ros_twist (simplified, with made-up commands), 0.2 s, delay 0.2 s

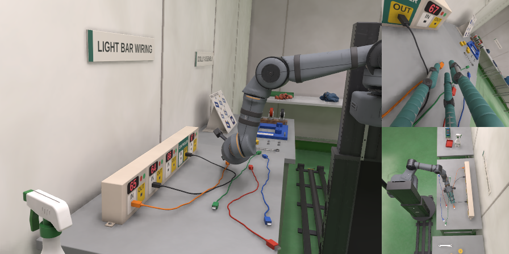R -105 -503 55, -88 -28 -39, -37 -12 92, 30. Base. Camera 1197 -297 442, -94 -27 -21, -28 96 4

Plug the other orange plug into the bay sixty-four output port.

twist: {linear: {x: -0.047, y: -0.011, z: -0.058}, angular: {x: 0.01, y: -0.04, z: -0.07}}
gripper: {position: 0.030}
cmd_vel: {linear: {x: 0.000, y: 0.000}, angular: {z: 0.00}}
